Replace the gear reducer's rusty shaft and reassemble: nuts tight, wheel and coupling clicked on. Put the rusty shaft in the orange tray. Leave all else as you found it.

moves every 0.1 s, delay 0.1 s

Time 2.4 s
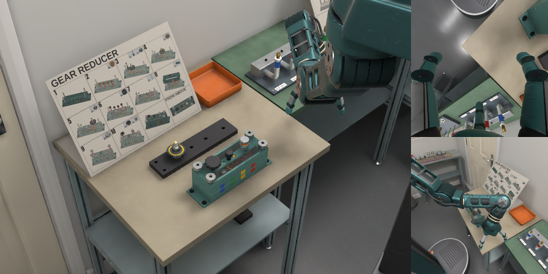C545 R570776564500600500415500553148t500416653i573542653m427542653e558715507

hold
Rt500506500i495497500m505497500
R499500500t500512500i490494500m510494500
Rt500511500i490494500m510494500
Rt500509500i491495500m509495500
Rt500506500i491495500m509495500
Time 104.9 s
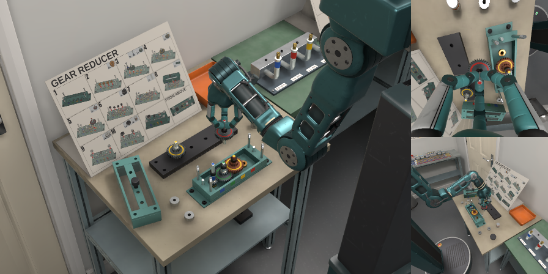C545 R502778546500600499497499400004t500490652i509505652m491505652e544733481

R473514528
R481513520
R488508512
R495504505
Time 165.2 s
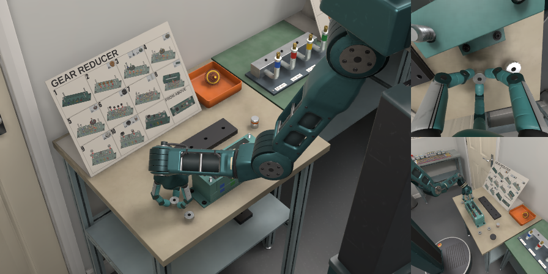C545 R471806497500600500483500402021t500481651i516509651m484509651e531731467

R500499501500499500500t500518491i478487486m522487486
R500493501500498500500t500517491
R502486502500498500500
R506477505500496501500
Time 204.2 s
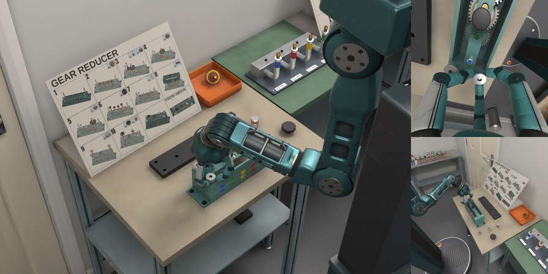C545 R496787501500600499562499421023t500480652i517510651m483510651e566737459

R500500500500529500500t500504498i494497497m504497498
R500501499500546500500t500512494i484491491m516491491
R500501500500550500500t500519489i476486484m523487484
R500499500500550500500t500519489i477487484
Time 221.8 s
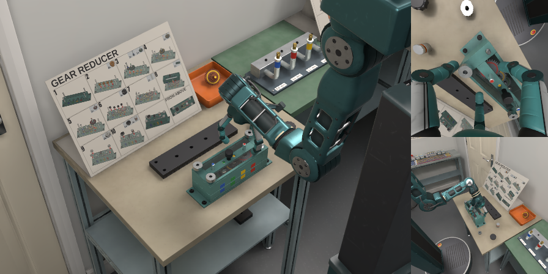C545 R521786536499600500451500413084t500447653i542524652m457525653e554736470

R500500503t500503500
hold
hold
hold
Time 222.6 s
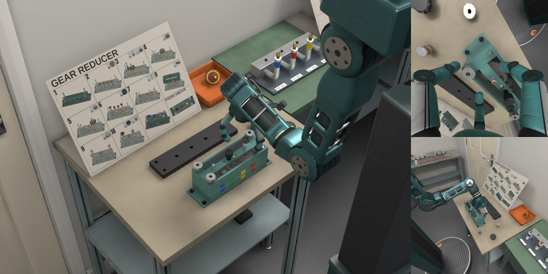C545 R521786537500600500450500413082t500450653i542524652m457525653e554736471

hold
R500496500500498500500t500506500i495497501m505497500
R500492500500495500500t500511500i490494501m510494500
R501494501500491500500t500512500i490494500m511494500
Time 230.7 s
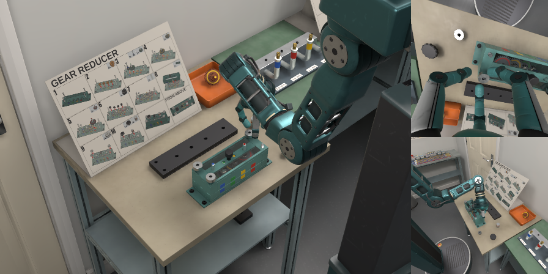C545 R531781542500600500412499453036t500474652i523513652m477513652e551734479

R544511499501484500500
R540520499501484500500
R530528500501484500500
R519533500501484499500
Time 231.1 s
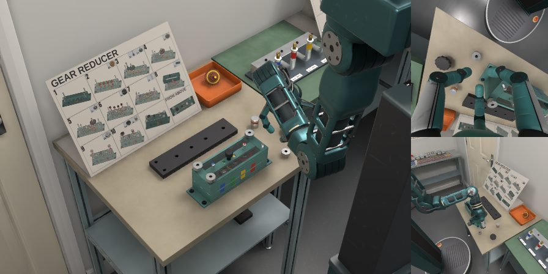C545 R547787542499600500424499435036t500474652i523513652m477513652e558736471

R509531500501484499500
R502525500500484500500
R500517500500486500500
R500510500501490500500
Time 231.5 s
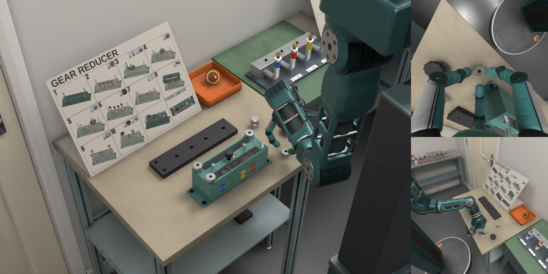C545 R551800542500600499444499417036t500474652i523513652m477513652e560737465

R500504500501495500500
hold
hold
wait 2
R500507499
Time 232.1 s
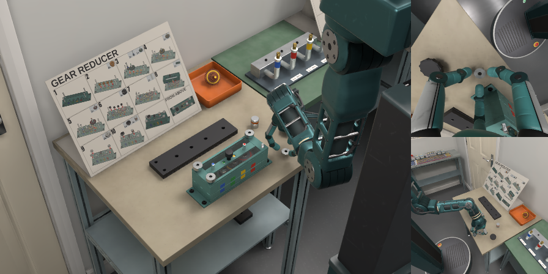C545 R551801542500600500447500415036t500474652i523513652m477513652e561737464

R500513499t500502500i498499500m502499500
R499512500t500508500i494496500m507496500
R499509500t500504500i497499500m503498500
R500505500t500506498i492496497m508495497
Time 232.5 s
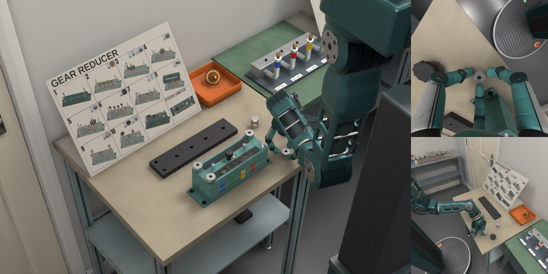C545 R551805542500600500447500415031t500477652i521512652m479512652e561737465

Rt500513494i483490491m517490491
Rt500520490i475486485m524486485
Rt500519490i476486485m523486485
hold
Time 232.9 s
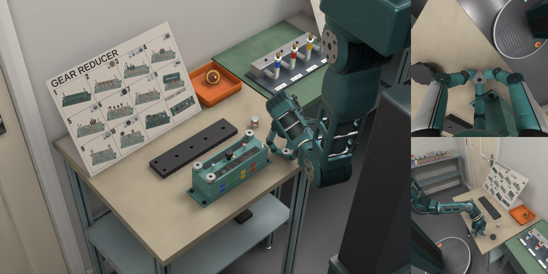C545 R551807542500600500447500415020t500482651i516509651m485509651e561737465

Ri477487486
R500499500500499500500
R500492500500495500500
R500484500500490500500
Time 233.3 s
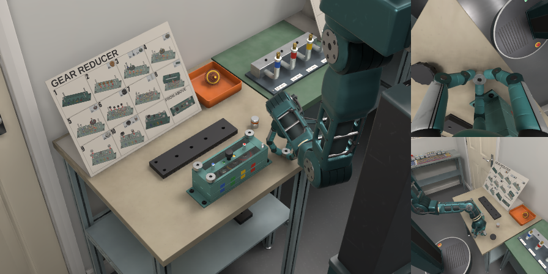C545 R551806542500600500448500415019t500482651i516509651m485509651e561737465

R499475499500485500500
R497468498500483501500
R492464495500482500500
R485465492500481500500
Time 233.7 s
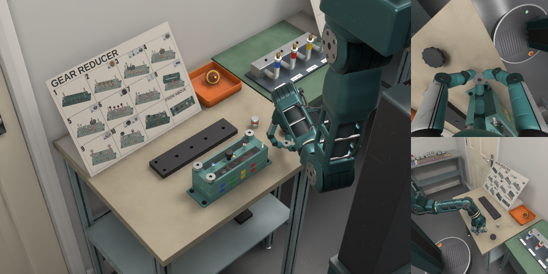C545 R550796542500600500466500406019t500482651i516509651m485509651e562737461

R476471488500481500500
R470478484499482500500
R471488484499482500500
R475496486500482501500
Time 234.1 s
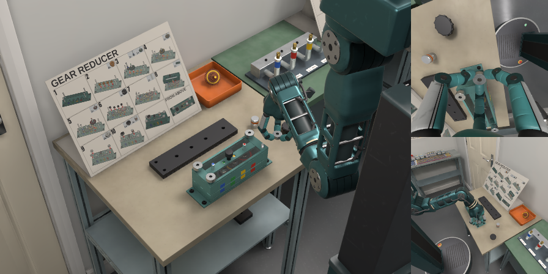C545 R541783536500600500494500400019t500482651i516509651m485509651e563737458

R482501490500484501500
R488503494500488501500
R494503498499493501500
hold
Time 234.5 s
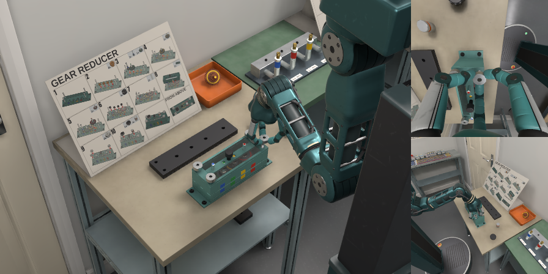C545 R532783531500600500519500402019t500482651i516509651m485509651e564737456

hold
hold
hold
R500500499
R499501499
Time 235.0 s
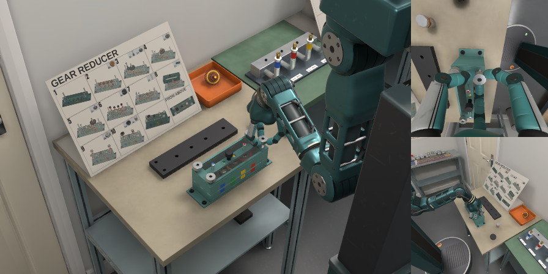C545 R532783531499600500520500402019t500482651i516509651m485509651e564737456

R499504500
R500507500
R500507500
R500506499500504500500
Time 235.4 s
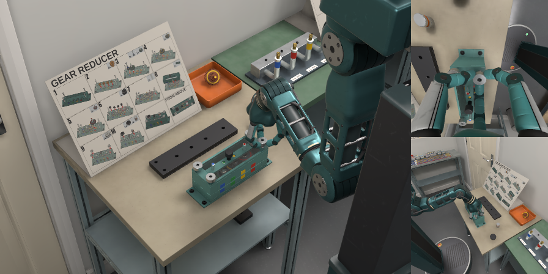C545 R532785531500600500520500402019t500482651i516509651m485509651e565737455

R499503500500522500500
R499501499500541500500
R499501499500551500500
R499501499500551500500
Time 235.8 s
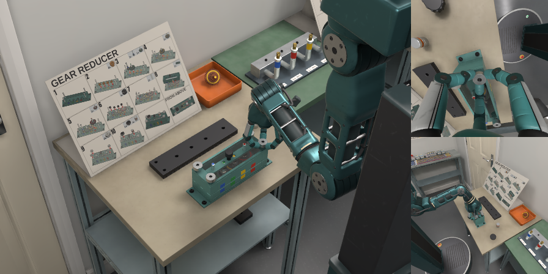C545 R532786531499600500479500402019t500482651i516509651m485509651e564737458

R499501500500534500500
R499501500499514499500
hold
R499501500500500500500
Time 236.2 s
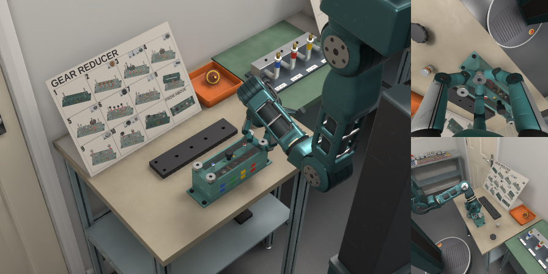C545 R532786531500600500441500419019t500482651i516509651m485509651e560737464

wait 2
Rt500515493i481488489m518489490
Rt500506498i492495497m507496497
Rt500499500i501500500m499500500
Rt500499500
Rt500499500i501501500m499501500
R499501500t500498500i501501500m498501500
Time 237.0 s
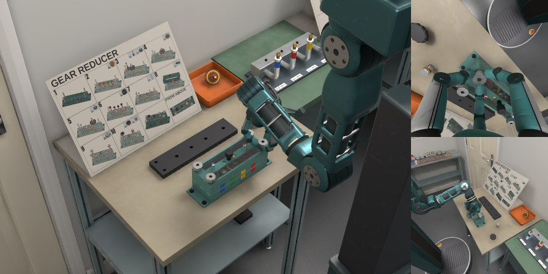C545 R532786531500600501442500419023t500480652i518510651m484509651e560737464

Rt500497500i502501500m497502500
Rt500498499m498501500
hold
Rt500499500i502501500m498501500
R500500500500498500500t500498501i502501501m497502501
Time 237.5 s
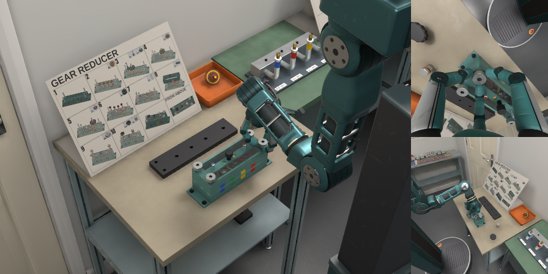C545 R532786531500600501442500419028t500477651i519511651m481511651e560737464

R500500499500484500500t500497501i502501501
R500500499500469500500t500496501i504502501m496502501
R501500498500471500500t500493501i506503501m494503501
R501500497500481500500i505503500m494504501
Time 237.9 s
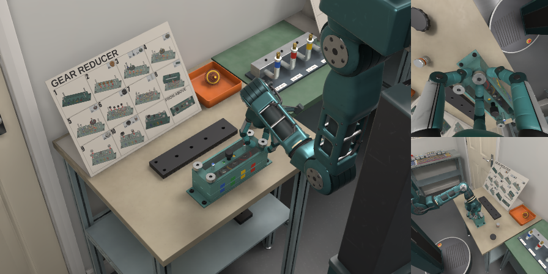C545 R532786531500600500468500405036t500473652i523513652m478513652e563737459

R500500497500486500500
R500501498500487500500m498501500
R500501499500492500500
hold
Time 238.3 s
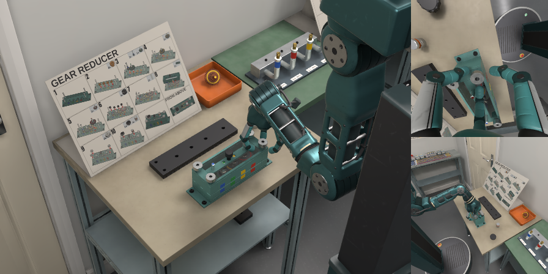C545 R532786530500600500489500401046t500469653i527515652m473516653e564737457

hold
hold
hold
R500498495
R501497489
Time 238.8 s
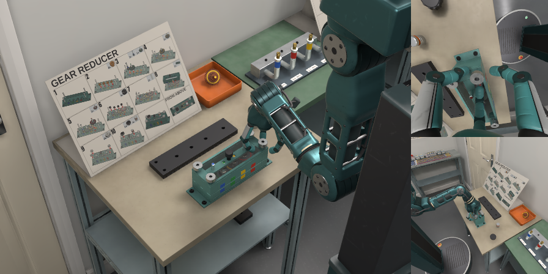C545 R532786530500600500490500401046t500469653i527515652m473516653e565737456

R506499488
R511500489500500501500
R510501485t500505499
R503501481t500507498
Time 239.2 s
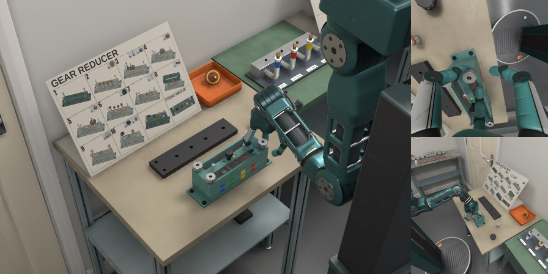C545 R535786526499600501490500401049t500464654i527515652m473516653e568736451

R491501482t500508498
R481500488t500509498
R476500500t500507498
R477500512
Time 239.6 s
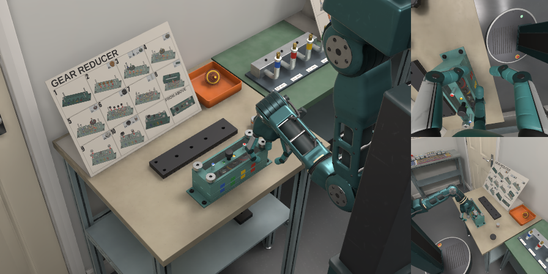C545 R534786519500600500489500401044t500471652i527515652m473516653e571736449

R488501518t500497501
R500501520t500494502
R511500515t500492503
R519501508t500490503
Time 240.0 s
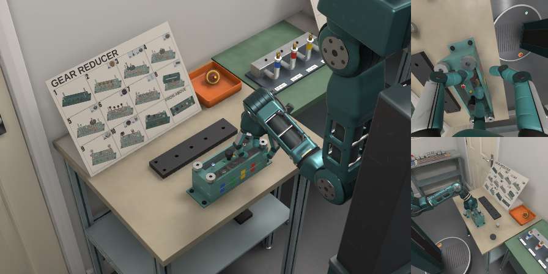C545 R527786526499600500490500400041t500476650i527515652m473516653e566737456

R524501500t500491502
R522502490
R512501484t500502500
R501500481t500504500
